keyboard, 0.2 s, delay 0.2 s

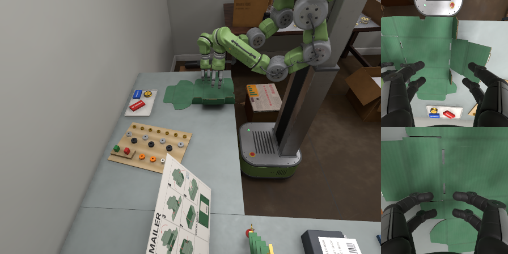R 41 810 1185, 0 100 -8, -8 -8 -99, 33, tips 18 -26 130, 18 22 130, -18 22 131, -18 -22 131. L 90 689 991, -10 99 5, -8 4 -100, 85, tips 19 54 146, 18 -47 147, -18 -48 147, -18 47 147. Base. Camera 852, -6 73 68, 100 8 0

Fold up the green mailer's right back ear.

R> a14 f19 w16 k1 x10 index 0 0 1 middle 0 0 1 ring 0 0 1 L> d3 f23 w14 k1 l1 x19 thumb 0 -3 1 index 0 16 -2 middle 0 15 -2 ring 0 -15 -2
